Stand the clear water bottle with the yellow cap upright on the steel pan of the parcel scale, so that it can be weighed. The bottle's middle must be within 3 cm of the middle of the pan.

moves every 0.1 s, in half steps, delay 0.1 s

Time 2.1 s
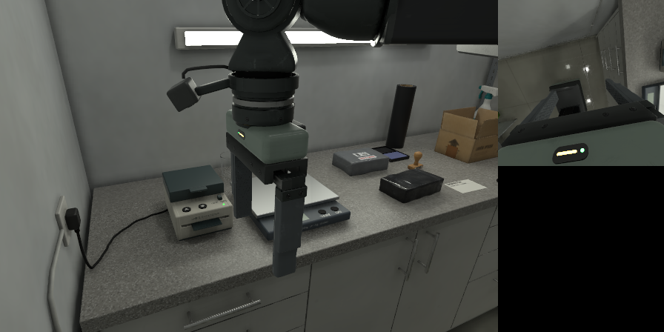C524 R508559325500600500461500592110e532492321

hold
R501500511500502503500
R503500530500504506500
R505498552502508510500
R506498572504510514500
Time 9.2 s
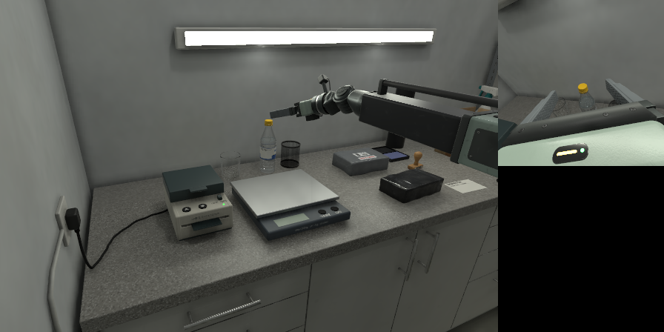C524 R533570524434532569572500569110e586550455

R500546500e500542500
R500548500e500542500
R500546500e500542500
R500544500e500542500
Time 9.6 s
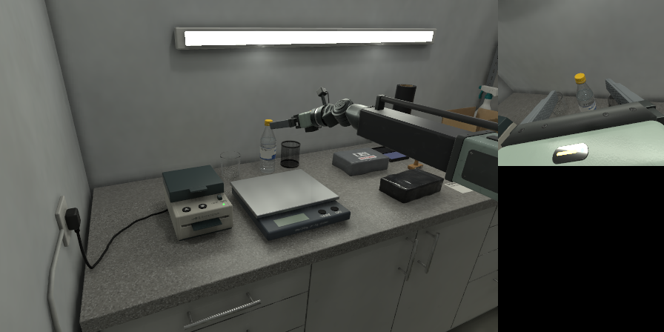C524 R533580524434531569572500569110e586560455

R500536500e503542500
R500528500e503534500
R500518500e500520500
R498510499e500510500
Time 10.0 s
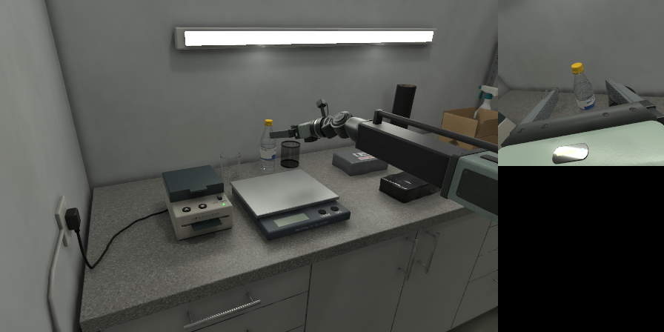C524 R533587524434530569572500569110e587567455

hold
R500500500
hold
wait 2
R491504511498500499500
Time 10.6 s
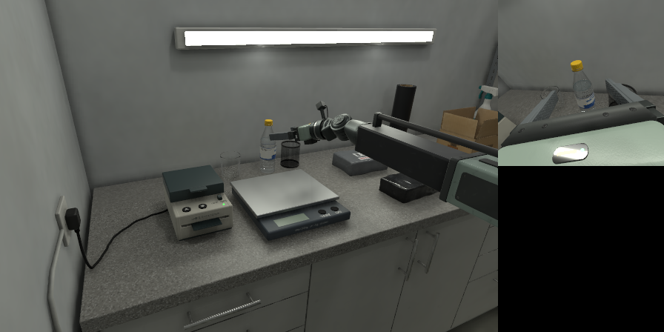C524 R533588524434530569572500569110e587567455

R479510521497500497500
R468522533492500493500
R463530539489500491500
R462538541486500488500
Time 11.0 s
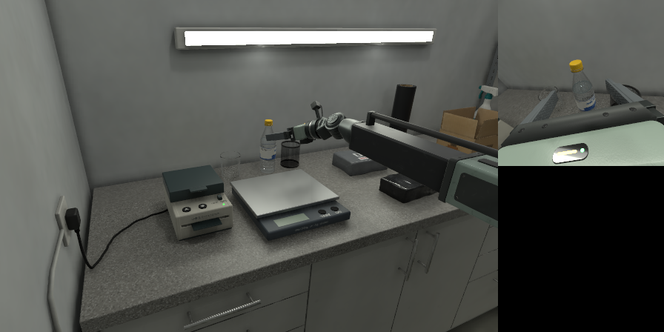C524 R528591530435535568572500569110e580567463

R463540539485500487500
R470536532488500487500
R477530523491500489460
R484520515492500493460
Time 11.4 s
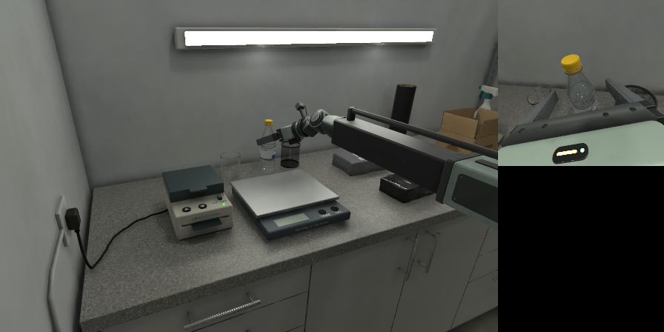C524 R520599538439547564572500569110e571567474

R489512509495500496460
hold
R500502500498500499460
R500500500500500500460
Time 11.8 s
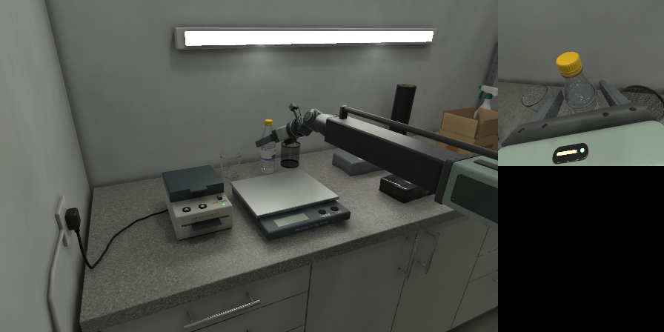C524 R518601539440550562572500569070e569567476

R500500500500500500460
R500500500500500500460
R502500501500500500460
R502500501500500500490
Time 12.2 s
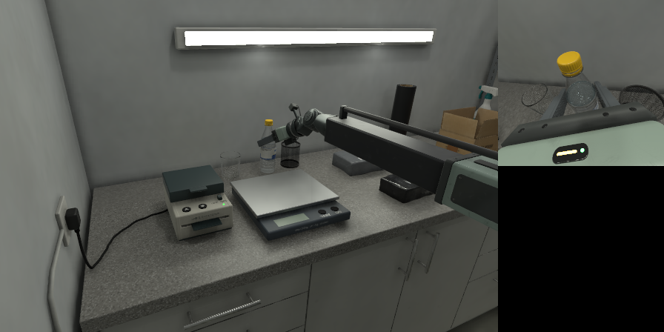C524 R518601539440551562572500569060e569567476

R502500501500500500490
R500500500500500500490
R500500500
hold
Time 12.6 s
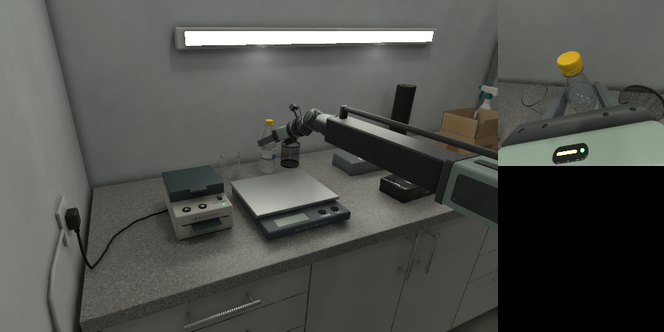C524 R518601540440550562572501569060e569567476

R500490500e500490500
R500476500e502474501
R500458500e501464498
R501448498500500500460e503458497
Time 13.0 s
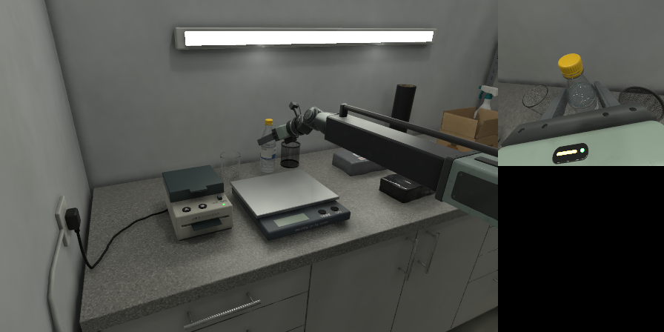C524 R518598540440550562572501569062e569563476

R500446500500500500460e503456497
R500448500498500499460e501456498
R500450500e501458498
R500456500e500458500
